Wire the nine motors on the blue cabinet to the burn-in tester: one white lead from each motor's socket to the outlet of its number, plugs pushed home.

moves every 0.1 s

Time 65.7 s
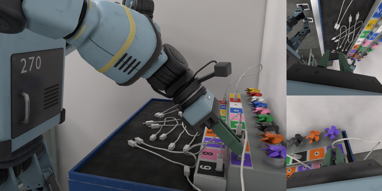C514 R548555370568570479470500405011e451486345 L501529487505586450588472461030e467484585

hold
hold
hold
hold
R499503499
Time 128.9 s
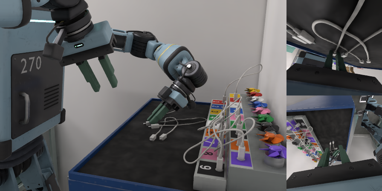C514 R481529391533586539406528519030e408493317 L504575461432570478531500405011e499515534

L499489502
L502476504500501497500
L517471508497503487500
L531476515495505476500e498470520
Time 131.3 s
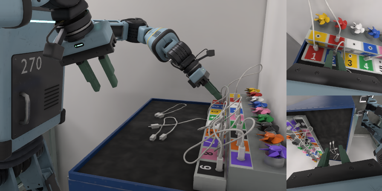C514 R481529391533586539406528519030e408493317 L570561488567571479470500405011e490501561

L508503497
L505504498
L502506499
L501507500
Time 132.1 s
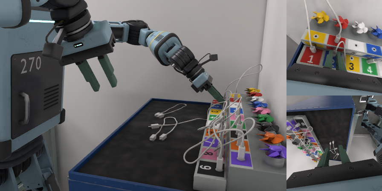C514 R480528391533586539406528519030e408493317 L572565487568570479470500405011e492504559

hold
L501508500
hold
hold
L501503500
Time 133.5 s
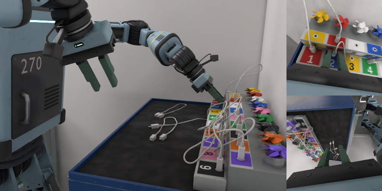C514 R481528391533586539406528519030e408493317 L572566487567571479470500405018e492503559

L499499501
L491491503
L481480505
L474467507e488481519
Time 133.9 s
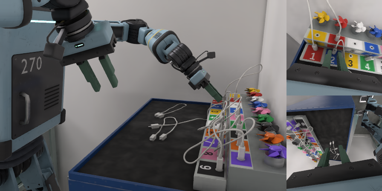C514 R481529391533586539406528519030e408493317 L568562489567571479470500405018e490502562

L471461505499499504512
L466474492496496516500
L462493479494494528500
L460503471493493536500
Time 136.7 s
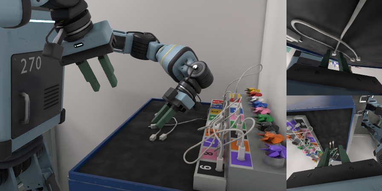C514 R481529391533586539406528519030e408493317 L509575454433570476533499406026e500516526

L500503500501500500474
hold
hold
hold
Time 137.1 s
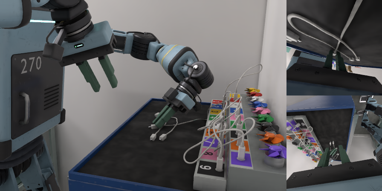C514 R481529391533586539406528519030e408493317 L509575454433570475533499406011e500516526

hold
hold
L500488502e501489502
L503474502501501497500
L517465500498503486500
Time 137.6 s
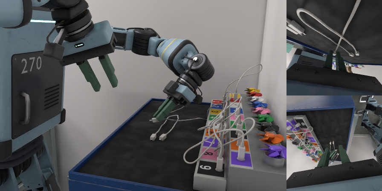C514 R481528391533586539406528518030e408493317 L510568454436573477532498405011e500512527

L531467500496505475500
L541470499495507467500
L546474499496509463500
L549476499498510461500
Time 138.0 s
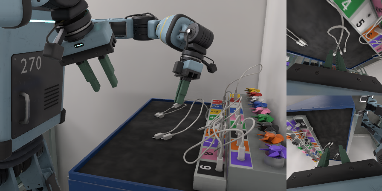C514 R481529391533586539406528519030e408493317 L526557454470592476518480404011e500498531

L550477500499510461500e497471507
L551478500501510461500
L552478500503510460500
L553480500505510459500
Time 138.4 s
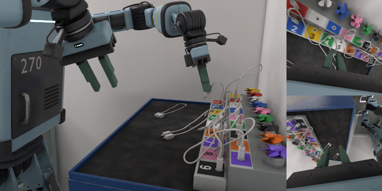C514 R481529391533586539406528519030e408493317 L552546453530593477485481403011e499488534

L551484500507510460500
L543499500507508466500
L532515500506505474500
L517525499503502486500
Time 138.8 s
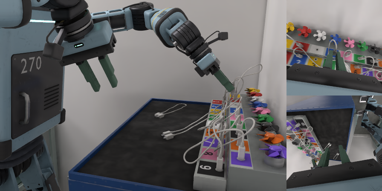C514 R481529391533586539406528519030e408493317 L568547453566573479470500405011e499487532

L505526500
L500517501500500499500
hold
hold
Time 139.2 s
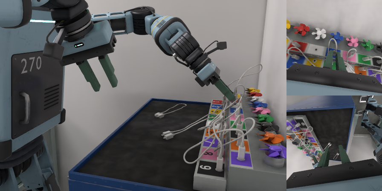C514 R481528391533586539406528518030e408493317 L569553453567571479470500405011e500491532

hold
hold
hold
hold
L504503498500500501500
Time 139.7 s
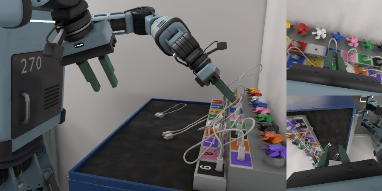C514 R481529391533586539406528519030e408493317 L569553453567571479470500405011e500491531

L508506497500499501500
L507506498
L505505499
L502505500
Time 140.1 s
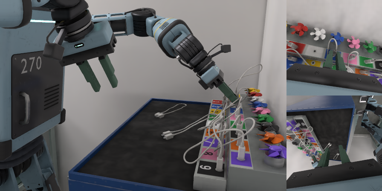C514 R481529391533586539406528519030e408493317 L571555452567572480471500404011e500493529

L500507500
L500509500
L501510500
L501511500
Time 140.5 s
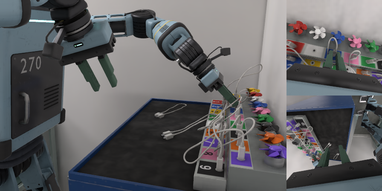C514 R481528391533586539406528519030e408492317 L571557452567571480471500404011e500495529

L501512500
L501511500
hold
hold
L501504500
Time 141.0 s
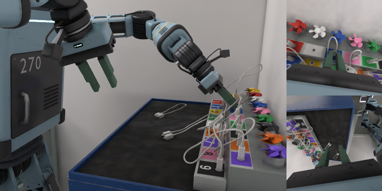C514 R480529391533586539406528519030e408493317 L571559452568571479471500404011e500495528

L501500500
L501499500
hold
hold
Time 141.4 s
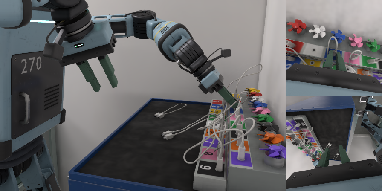C514 R481529391533586539406528519030e408493317 L571559452566572480471500404011e500495529

hold
L500499500500500500514
L500499500500500500507
L500500500
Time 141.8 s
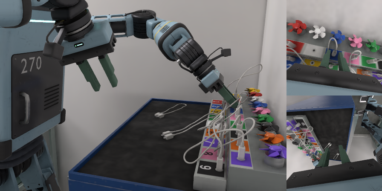C514 R481528391533586539406528519030e408493317 L571558452566572480471500404019e500495529

hold
L499500500
L491491502
L482481505
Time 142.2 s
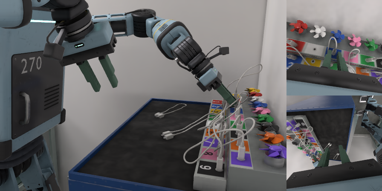C514 R481529391533586539406528519030e408493317 L569555453566572480471500404018e500494530

L475470508e494476518
L470465507500499502512
L467471499496495509500
L465484490492491518500
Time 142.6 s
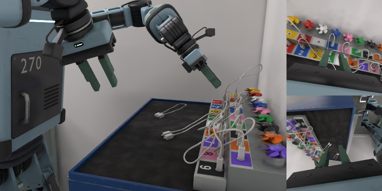C514 R481528391533586539406528519030e408493317 L556542454561577480476494403030e497484537

L463500481490487525500
L461512476489483529500
L460517475490481531500
L459516474492480531500
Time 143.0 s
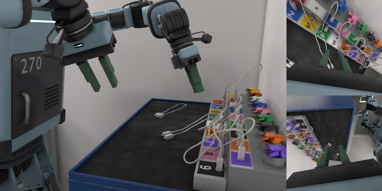C514 R481529391533586539406528519030e408493317 L538547444529593479509476403030e499485530

L459515474494480531500
L460516475496480531500
L461516476499479530500
L462516477501480529500
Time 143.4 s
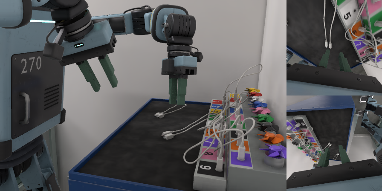C514 R481529391533586539406528519030e408493317 L521553434491597479549486414030e501492519

L468522481501484524500
L478529487502489517500e500520484
L489528493501494509500
L497523498
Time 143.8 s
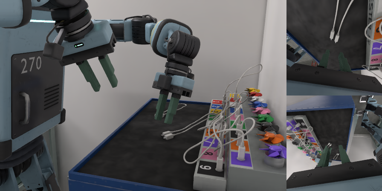C514 R481528391533586539406528519030e408493317 L512564429473594479562500422030e501501512

L500514500
hold
hold
L500507500501501500492
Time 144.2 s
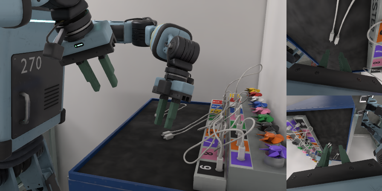C514 R481528391533586539406528519030e408493317 L512567429473594479562500422030e501503512

L499514499501501501500
L499518499
L500517500
L500514500
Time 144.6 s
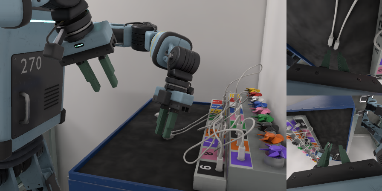C514 R481529391533586539406528519030e408493317 L512573428472594480561501421022e500507511

L500510499500500500478
hold
L500502500
hold
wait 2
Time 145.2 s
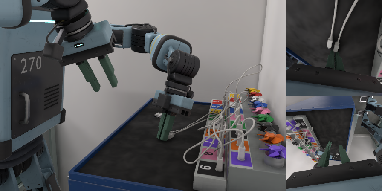C514 R481529391533586539406528519030e408493317 L512576428472594480561501421004e500508510

L504498496
L508496491
L509497488
L508500490500500500514
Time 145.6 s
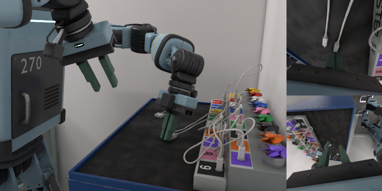C514 R481529391533586539406528519030e408493317 L515575425472594480561501421004e499508506

L504502495
hold
hold
L500499500
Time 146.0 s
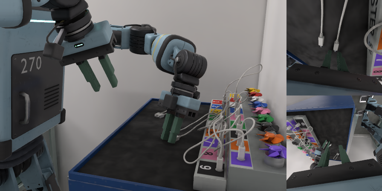C514 R481529391533586539406528518030e408493317 L516576424472594480561501421018e499509504

L501492500
L501485500499500501526
L505482502494500507500
L509482505488500514500
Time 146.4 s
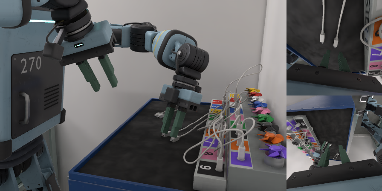C514 R481528391533586539406528519030e408492317 L517570424468592476561501421033e499508505

L512485507486500517500
L512487506486500517500
L508490504488500514500
L506493503491500510500
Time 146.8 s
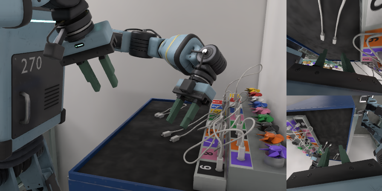C514 R481529391533586539406528519030e408493317 L521564426447575459561500421044e499514506

L503496502496500505500
hold
L500500500500500500500
L500500500
L500501500500500500482
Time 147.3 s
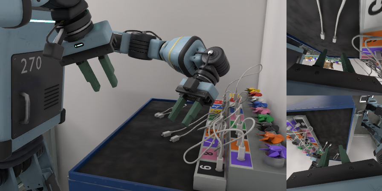C514 R481529391533586539406528519030e408493317 L522563427444571457561500421044e498515505

L499509502500497500500
L498518504500494501500
L498523506500494501500
L499522504500495500500
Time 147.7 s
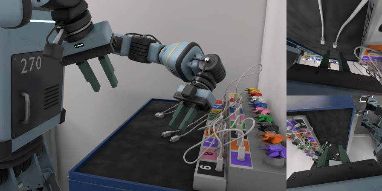C514 R481529391533586539406528519030e408493317 L522569428446570453566500425026e498519509

L500520502
L500515500501499500474
L500508500
hold
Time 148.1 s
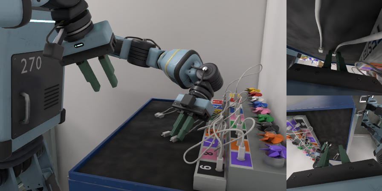C514 R481528391533586539406528519030e408492317 L522576429448571452568501427012e498522510

hold
L499502501500500500500
hold
hold
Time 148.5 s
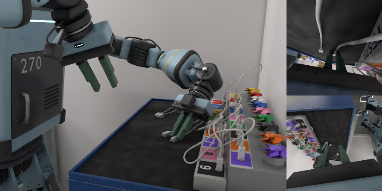C514 R481529391533586539406528519030e408493317 L522576429448570452568501427011e498522510

L500488501
L502473502500501497500
L512465509499504487500
L523468518499507477500e506468525
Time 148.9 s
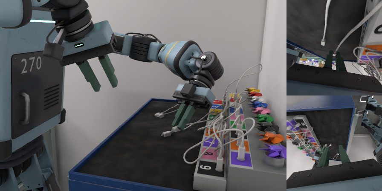C514 R481529391533586539406528518030e408493317 L523568430451573452567497426011e500516515

L531473525499510471500e505467529
L534477527500512467500
L536479528503513465500
L538477529505514464500
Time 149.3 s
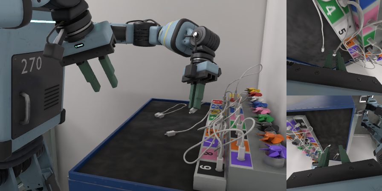C514 R481529391533586539406528519030e408493317 L536557440481588457547470417011e501503527

R500500500 L538479530507515465500
L537482530509515466500
L538483530511514465500
L539483530512514465500
